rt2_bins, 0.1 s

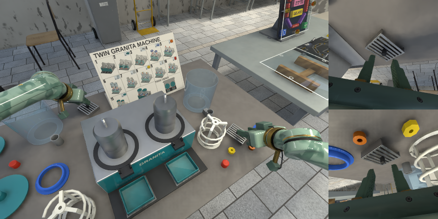R 521 -312 65, 67 15 -73, -22 97 -1, 36. L 674 366 66, 48 -3 -88, 6 100 -1, 35. Base. Head 0 49. Camera 194 0 564, 66 0 -75, 0 -100 0

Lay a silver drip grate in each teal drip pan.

0 132 129 122 128 128 128 171 131 128 121 128 128 128 173 128 128 128 128 128
